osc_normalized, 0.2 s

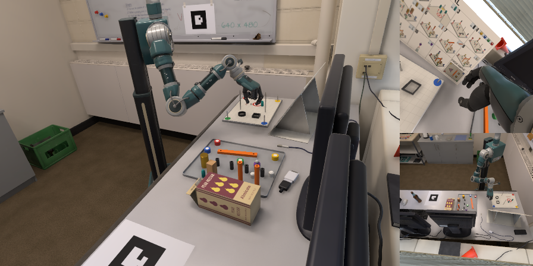R 478 -319 902, 2 2 -100, 85 -53 1, 32, tips 15 24 125, 24 70 125, 6 70 126, -10 40 66, -21 39 60. Base. Camera 174 -1490 1420, 2 87 -49, 99 -8 -10

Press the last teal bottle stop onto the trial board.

[-0.162, -0.252, -0.028, -0.003, -0.007, -0.248, 0.33, 0.000, 0.000, 0.000, 0.000, 0.000, 0.000, 0.000, 0.000, 0.000, 0.000, 0.000, 0.000, 0.000, 0.000, 0.000, 0.000, 0.000, 0.000]
